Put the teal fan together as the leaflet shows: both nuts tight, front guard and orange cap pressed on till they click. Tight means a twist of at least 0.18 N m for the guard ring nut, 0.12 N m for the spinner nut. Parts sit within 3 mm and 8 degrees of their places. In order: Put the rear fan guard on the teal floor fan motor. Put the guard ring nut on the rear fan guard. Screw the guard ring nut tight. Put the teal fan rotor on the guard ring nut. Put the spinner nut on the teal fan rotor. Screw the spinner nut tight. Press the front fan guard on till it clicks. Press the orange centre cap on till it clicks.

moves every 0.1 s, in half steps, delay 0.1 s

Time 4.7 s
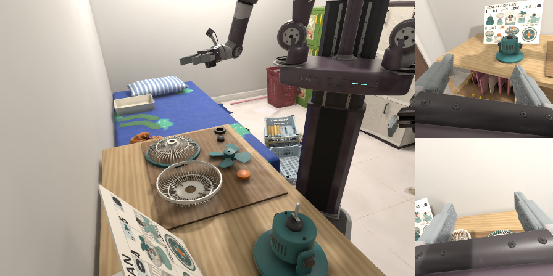C528 R477551502417508444446517582094e551484526 L636586405433508426431530566094e699527414

hold
B502503500
B506510500
B512521500
B517531500
B522539500
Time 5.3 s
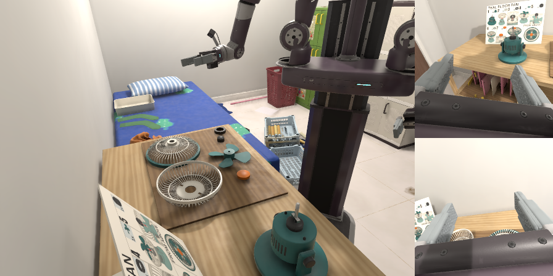C528 R482551495418508444446518582094e556483517 L641586398433508426431530566094e704527406

B527546499
B530552499
B531555500
B532556500
B532556499
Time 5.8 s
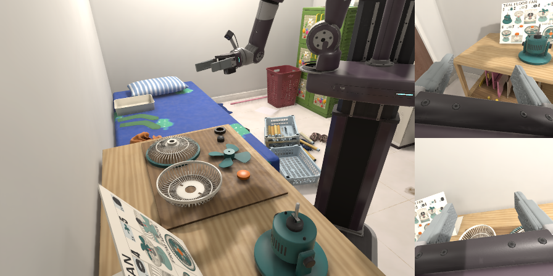C528 R496551469417508444446517582094e569484496 L655586372433508426431530566094e716527384

B530553499
B527548500
B524542500
B519534500
B514525500
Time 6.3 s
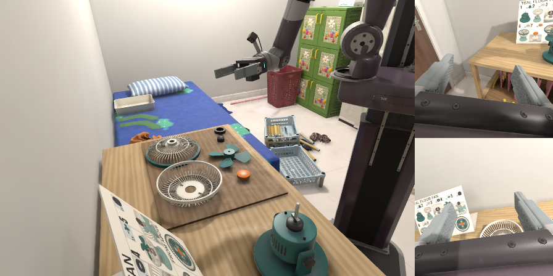C528 R513551441417508444446517583094e587484465 L672586344433508426431530566094e734527354

B508514500
hold
hold
hold
hold
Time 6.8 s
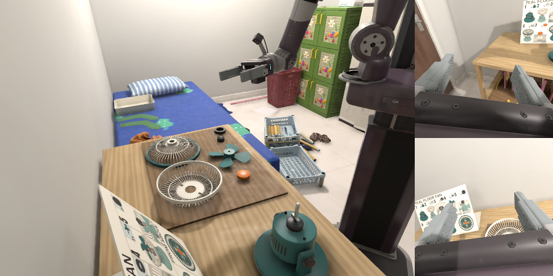C528 R515551439417508444446517582094e589484462 L673586341433508426431530566094e736527350

hold
hold
R500506500e500508500 L500508500e500508500
R499522502e500522500 L499522502e500522500
R499536502e500536500 L499534502e500536500
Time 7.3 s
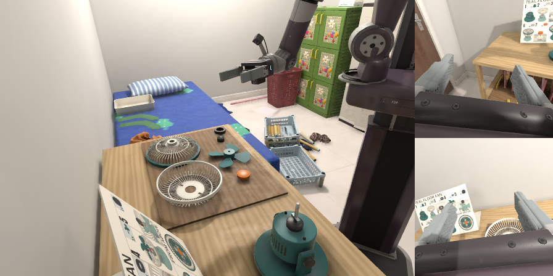C528 R515552439417508444446517582094e589484462 L674588341433508426431530566094e736528350

R500540500e500542500 L500538500e500540500
R501534498e503536500 L501534498e500534500
R500520500e503520500 L500520500
hold
hold
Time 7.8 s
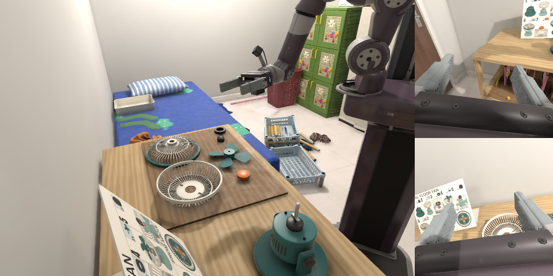C528 R515561439417508444446517582094e589493462 L674595341433508426431530566094e736536350

R502500501
hold
hold
E490501
E465505
